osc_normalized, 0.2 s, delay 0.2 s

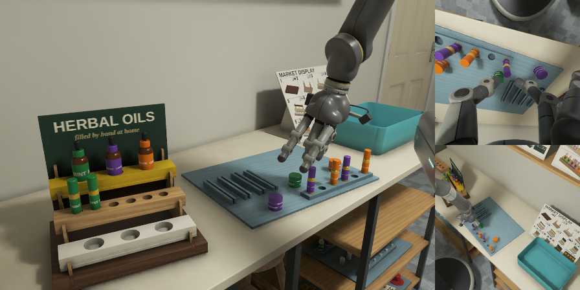R 348 -277 130, 19 -1 -98, 35 94 6, 29, tips 0 -27 176, 30 125 157, 0 25 178, -30 124 157. Base. Camera 297 629 475, 32 -89 -34, -94 -34 0

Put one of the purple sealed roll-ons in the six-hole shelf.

[0.003, 0.000, -0.020, 0.000, 0.000, 0.000, 0.62, 0.000, 0.000, 0.000, 0.000, 0.000, 0.000, 0.000, 0.000, 0.000, 0.000, 0.000, 0.000, 0.000, 0.000, 0.000]
